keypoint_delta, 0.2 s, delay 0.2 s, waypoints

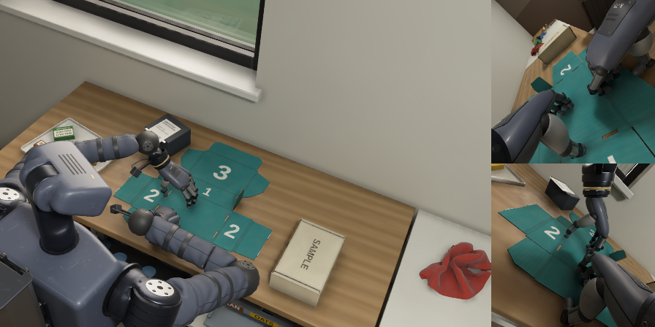R -144 1378 1086, 4 99 9, 43 -10 90, 31, tips 17 13 108, 17 76 108, 6 44 74, -10 40 66, -21 39 59. L -110 1364 1207, 2 100 2, -92 1 40, 74, tips 10 -2 124, 19 -92 125, 3 -91 125, -12 -84 122, -28 -87 110. Base. Camera 2160, 6 70 71, 100 -8 0

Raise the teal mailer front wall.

R510470519508498519492502485t499510496i500500500m500500500r500500500l499500500 L500519501506497490478502501t506497501i502504501m501501501r500500500l500500500 B500500500
